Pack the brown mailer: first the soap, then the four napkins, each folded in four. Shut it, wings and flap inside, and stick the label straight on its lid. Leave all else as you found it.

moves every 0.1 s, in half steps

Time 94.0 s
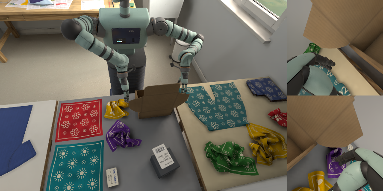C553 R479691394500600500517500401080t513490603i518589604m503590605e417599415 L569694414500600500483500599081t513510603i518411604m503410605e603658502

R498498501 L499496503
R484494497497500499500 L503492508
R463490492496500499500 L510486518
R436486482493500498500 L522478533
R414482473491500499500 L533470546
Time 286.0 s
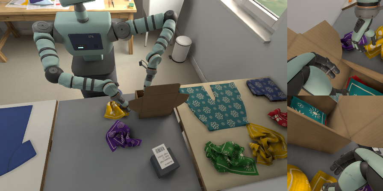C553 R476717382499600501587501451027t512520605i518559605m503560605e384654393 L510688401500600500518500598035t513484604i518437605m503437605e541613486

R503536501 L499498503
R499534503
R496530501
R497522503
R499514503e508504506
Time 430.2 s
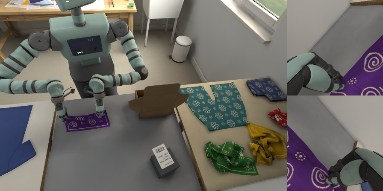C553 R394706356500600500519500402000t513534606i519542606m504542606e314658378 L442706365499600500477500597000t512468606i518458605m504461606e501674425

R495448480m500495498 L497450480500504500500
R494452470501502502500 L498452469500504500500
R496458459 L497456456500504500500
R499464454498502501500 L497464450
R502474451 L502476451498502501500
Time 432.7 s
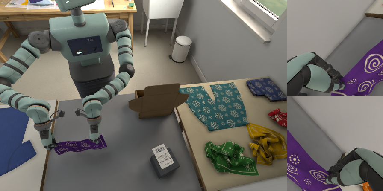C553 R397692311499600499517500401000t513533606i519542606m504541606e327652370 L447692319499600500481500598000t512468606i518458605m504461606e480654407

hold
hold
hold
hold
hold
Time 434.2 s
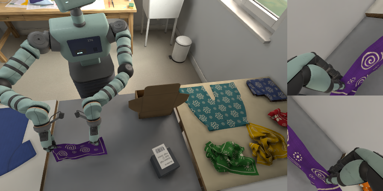C553 R397692311500600500517500401000t513533606i519542606m504541606e328652369 L446692318500600500481500598000t512468606i518458605m504461606e478652407

R496492554 L496492556
R502494499 L503496501
R510498437 L510498437502502499500
R507500453502502499500 L505500454
R497500510 L498500513
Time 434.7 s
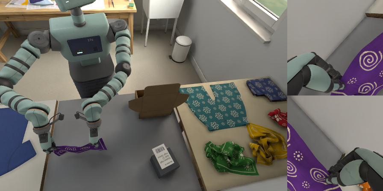C553 R398692308500600500516500401000t513533606i519542606m504541606e330652369 L447692315500600501482499598000t512468606i518458605m504461606e475651406

R497494533 L499494534
L502492525
R501494508
hold
hold
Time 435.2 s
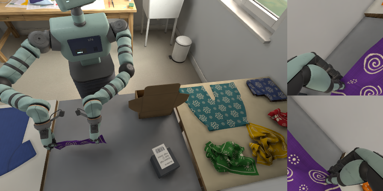C553 R397692311500600500516500401000t513533606i519542606m504541606e327652370 L447692319500600500482500598000t512468606i518458605m504461606e479653407

hold
hold
R503494503
hold
hold
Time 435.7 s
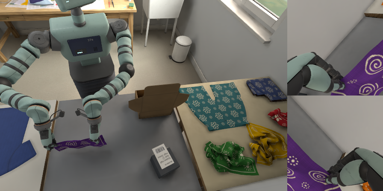C553 R398692311500600500516500401000t513533606i519542606m504541606e327652370 L447692319500600500482500598000t512468606i518458605m504461606e479653407

hold
hold
hold
hold
hold
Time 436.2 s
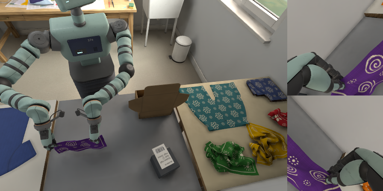C553 R398692311500600500516500401000t513533606i519542606m504541606e328652370 L447692319500600500482500598000t512468606i518458605m504461606e479653407

hold
hold
hold
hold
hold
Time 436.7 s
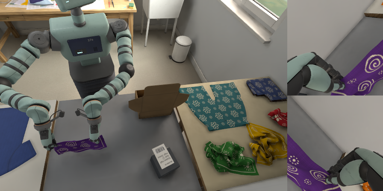C553 R398692311500600500516500401000t513533606i519542606m504541606e327652370 L447692319500600500482500598000t512468606i518458605m504461606e479653407

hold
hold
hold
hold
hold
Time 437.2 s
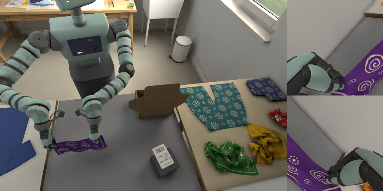C553 R398692311500600500516500401000t513533606i519542606m504541606e327652370 L447692319500600500482500598000t512468606i518458605m504461606e479653407

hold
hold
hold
R494470561 L492470562e547512513
R484446618e445458517 L484446618e583522526
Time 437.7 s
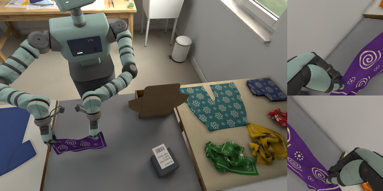C553 R396688319500600500516500401000t513533606i519542606m504541606e325651370 L445688327500600500482500598000t512468606i518458605m504461606e484655409

R485454603 L490454605
R495478546 L498478547
R505508471 L505508471
R514534408 L512534407
R517542386 L515542385
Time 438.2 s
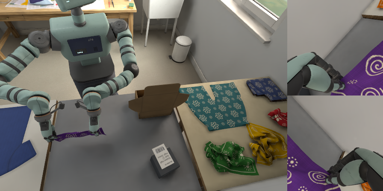C553 R397689316500600501516501401000t513533606i519542606m504541606e323649371 L446689324500600501482499598000t512468606i518458605m504461606e486655409

R506512462 L506512462
R491470567 L494470568
R485448620 L489448620e576524529
R491462588 L494462591
R498488526 L497488529
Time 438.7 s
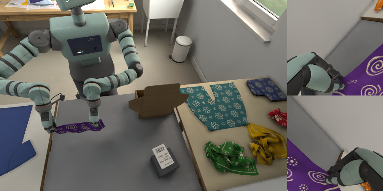C553 R395683329500600498516499401000t513533606i519542606m504541606e319646372 L444684338500600499482501598000t512468606i518458605m504461606e492657412

R507522449 L506522449
R515546391 L512546390
R514542402 L514542400
R506518456 L508516457
R501496497 L504494499
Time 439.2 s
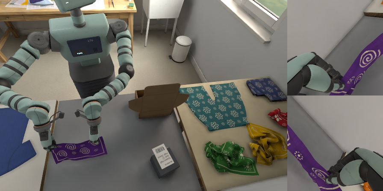C553 R397692310500600501516501401000t513533606i519542606m504541606e327652369 L446692318500600501482499598000t512468606i518458605m504461606e479653407

hold
hold
hold
hold
R501500497 L500500500
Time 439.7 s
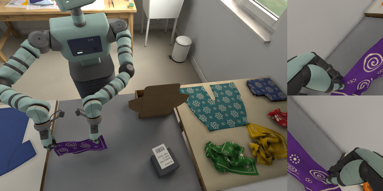C553 R397692311500600500516500401000t513533606i519542606m504541606e327652369 L447692319500600500482500598000t512468606i518458605m504461606e479653407

L501498502
hold
hold
hold
hold
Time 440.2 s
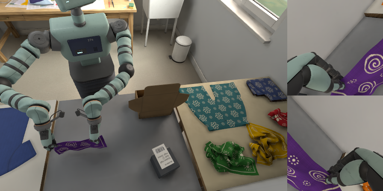C553 R398692310500600500516500401000t513533606i519542606m504541606e328652369 L447692319500600500482500598000t512468606i518458605m504461606e479653407

hold
hold
hold
hold
hold
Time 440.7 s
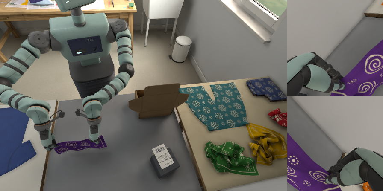C553 R398692310500600500516500401000t513533606i519542606m504541606e328652369 L447692319500600500482500598000t512468606i518458605m504461606e479653407

hold
hold
hold
hold
hold
